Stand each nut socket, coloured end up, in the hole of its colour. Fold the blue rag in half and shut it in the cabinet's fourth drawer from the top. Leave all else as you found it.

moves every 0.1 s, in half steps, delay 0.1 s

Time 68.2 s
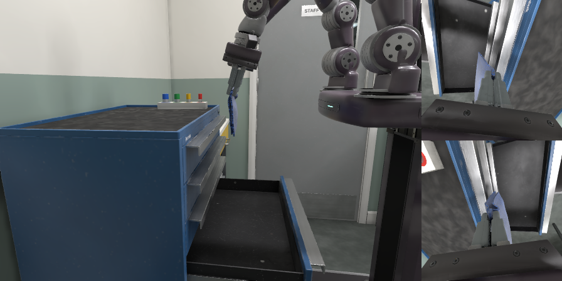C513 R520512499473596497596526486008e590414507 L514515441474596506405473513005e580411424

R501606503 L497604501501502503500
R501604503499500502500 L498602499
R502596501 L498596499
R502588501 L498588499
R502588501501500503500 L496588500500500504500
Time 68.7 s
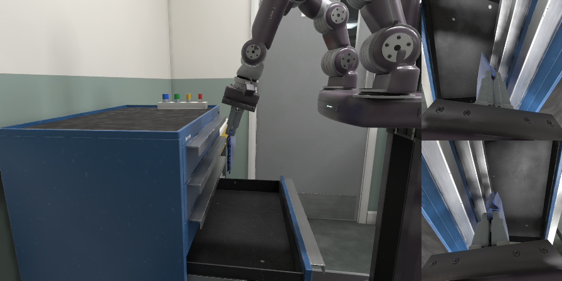C513 R520540499474596497596526486008e574426505 L513543441474596507405473514005e561424429

R501596503 L496596500
R499602502 L496602498
R499606502 L496606498
R499606502500500504500 L496606498
R501604503 L496604500
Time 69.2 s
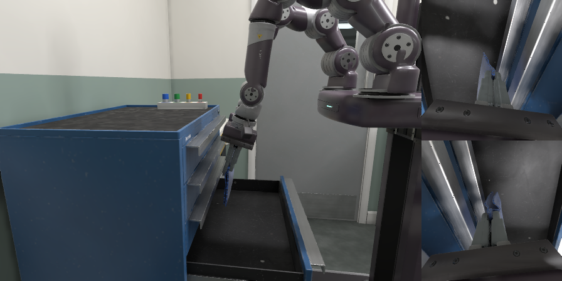C513 R519567499473596497595527486008e559445504 L512571441472596507405472514005e545444433

R504602502 L500602500500500504500
R511602501e455592495 L508602497
R520584501500500500500 L517582497500498500500
R528552498499500497500 L525552495499498497500
R530528497500500496500 L530530495499500497500
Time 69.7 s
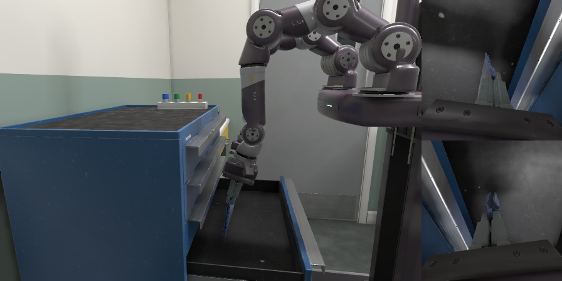C513 R521593499472596497595527486008e549469502 L515596441472596507405472514005e536469436

R533520496 L530522495499500497500
R533522496502500496500 L531522496500500496500
R542532496501502494500 L541532494499500493500
R559546494501502489500 L558548491496500489500
R576556491501500485500 L573558488496500487500
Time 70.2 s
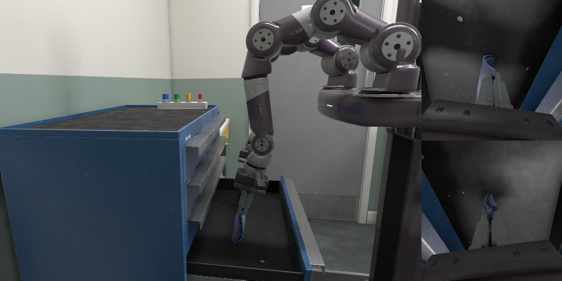C513 R531601498477597497596522486008e548475500 L525604439477597507404477514005e536477436

R581560491502500483500 L580562489495500484500
R578558492503500481500 L575560489496500482500
R571556493503500481500 L569558488496500482500e619552472
R561550495501502485500 L558552491495500484500
R549542496502502487500 L561544490495498484500
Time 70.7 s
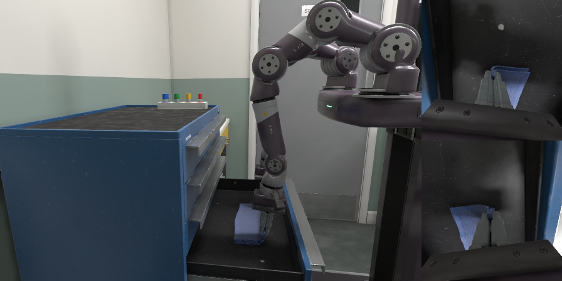C513 R550617495493600498599507486008e550490495 L541620437491600503402490515005e541491437

R535528497503500490500 L544528493496498489500e557532488
L515514496
R504502502
hold
hold
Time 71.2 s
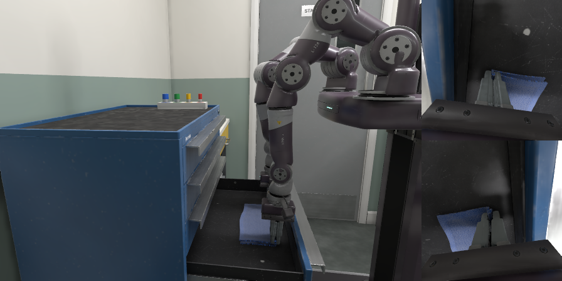C513 R555622494498600499599502486008e551496493 L549625436497600501401497514005e555498434

R504498502500500500508 L501498498500500500511
R504498502500500500518 L503496499500500500521
R502494501 L503494499
R501488498 L502490501
R501468498 L500472500
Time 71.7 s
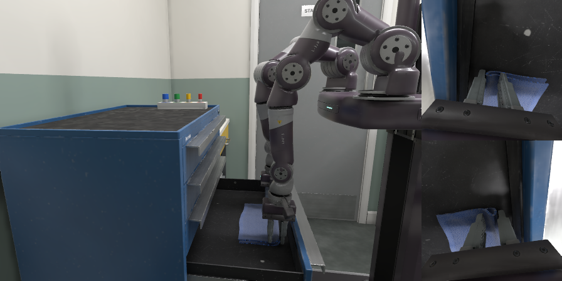C513 R556621494498600499599502486026e551496493 L550625436497600501401497514026e555497434

R500442500 L500448500
R500416500 L502424501
R501400498 L503408499
R501392498 L504400496
R498394499501500498540 L513406487498500499474
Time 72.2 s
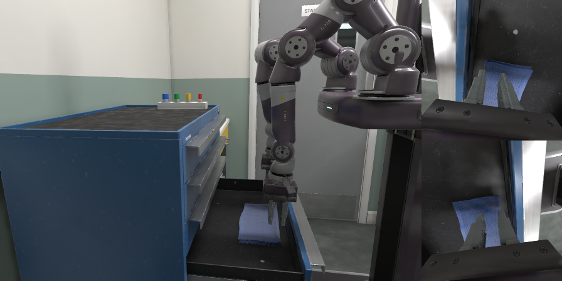C513 R556601494497600499599503486026e551479493 L550606435497600501401497514026e556482433

R500410500501500498540 L529436461
R500432500500500500540 L547470434498500499500
R500462500500500500512 L555490418497500501500
Re505488503 L559500413e461504427
Re492500494 L561502414495500502500e460512410
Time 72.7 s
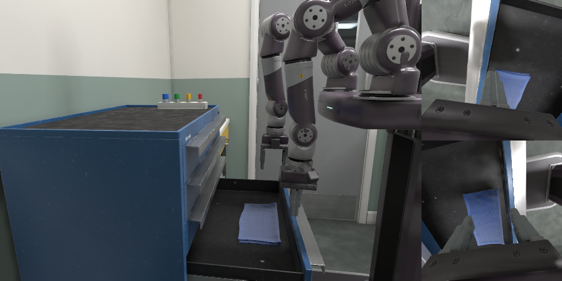C513 R556583494497600499599503486070e556458494 L560595421496600501401496514000e560467423

L559504413e497516398
L559508413493500501500e523522384
L559516418492500503500e532530382
L547546438493500501500
L530572462
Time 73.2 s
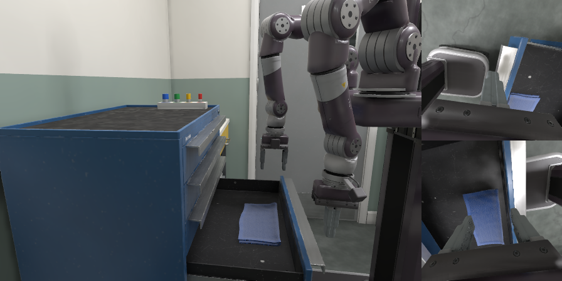C513 R556584494497600499599502486070e556458494 L575598399494600498401495514000e560472393

L516570481
L507554495
L503528499
L502508501
hold
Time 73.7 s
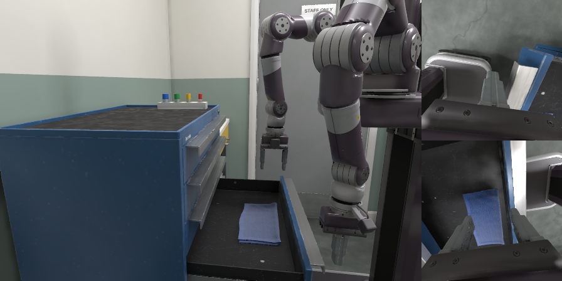C513 R556584494498600499599502486070e556458494 L577612396495600496401495515000e564488385

hold
L481502506499500502500
L462508510497500505500
L453506510496500512500
L446502509496498516500
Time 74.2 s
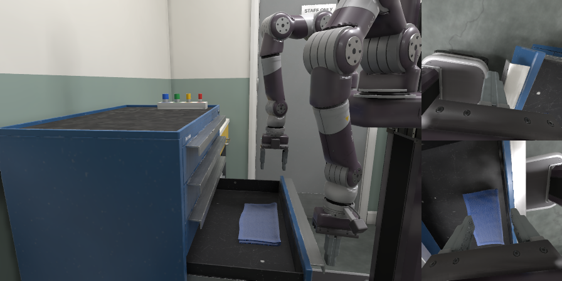C513 R556584494498600499599502486070e556458494 L572614397492600495401493515000e561489389

L429502512496498521500
L409502512496498525500
L401502515498498526500
L398500516498498526500
L399500514499498529500
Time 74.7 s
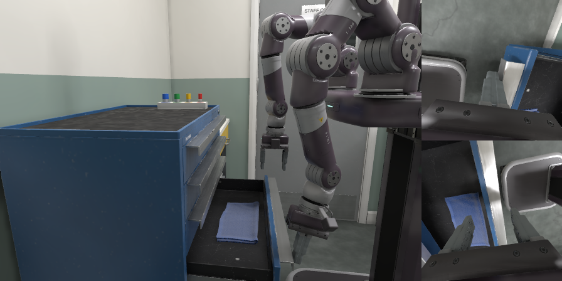C513 R556584494497600499599502486070e556458494 L551615400473596491404474513000e555491400

L401498515501500530500
L401498515501500530500
L402498516501500530500
L404496517504500529500
L407496516504500527500
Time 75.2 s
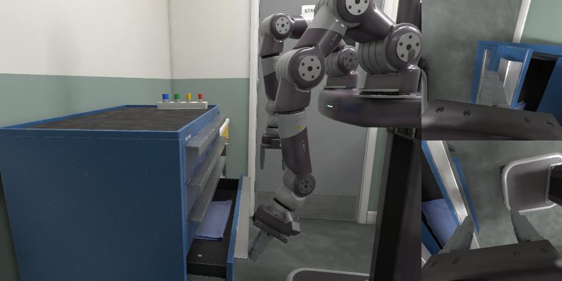C513 R556584494498600499599502486070e556458494 L524615404448585491415449512000e551496408

L415496513502500523500
L427496512501500521500
L446496509501502512500
L461496507503502504500
L466496505
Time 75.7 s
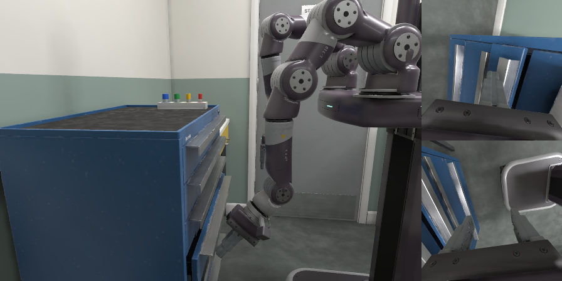C513 R556584494498600499599502486070e556458494 L504615407434575493425435511000e549502411

L468496506
L480498504
L501498503
L521490499
L538482495499500502540
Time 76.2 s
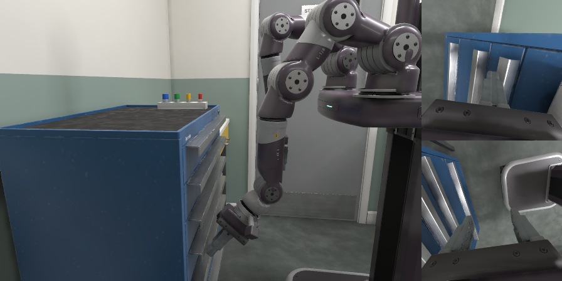C513 R556584494498600499599502486070e556458494 L499615408434575494425435511000e547503412

L558472491497498501540
L572466489496498498540
L580462489496498498530
L577464489498498499500
L563470491498498499500
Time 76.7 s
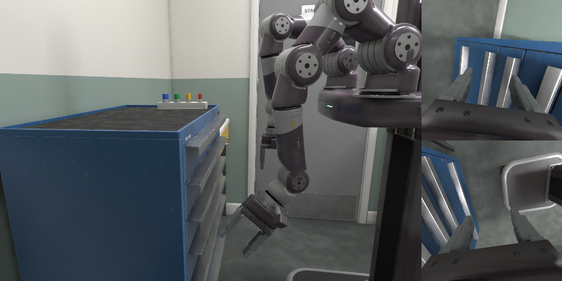C513 R556584494498600499599502486070e556458494 L516606405435576491424436511070e551494410

L546478494498498499500
L524488496
L509496500
hold
hold
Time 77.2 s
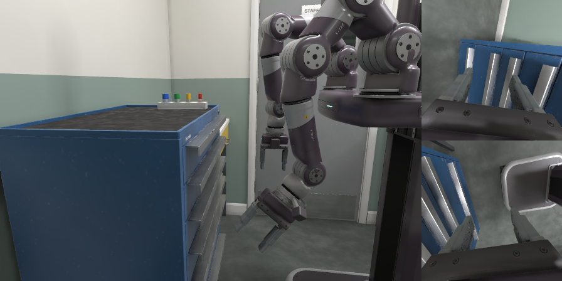C513 R556584494498600499599502486070e556458494 L524603404436576490424436511070e553490408

hold
hold
hold
hold
hold
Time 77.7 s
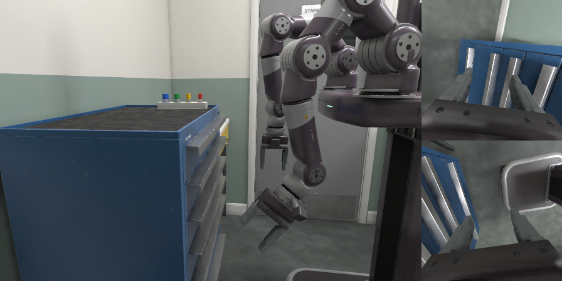C513 R556584494498600499599502486070e556458494 L524603404436576490424437511070e553490408

hold
hold
hold
hold
hold
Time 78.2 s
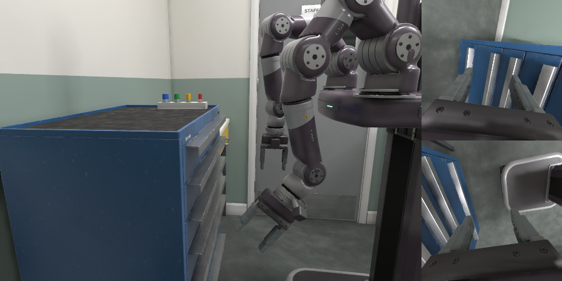C513 R556584494498600499599502486070e556458494 L524603404436576490424437511070e553490408

done
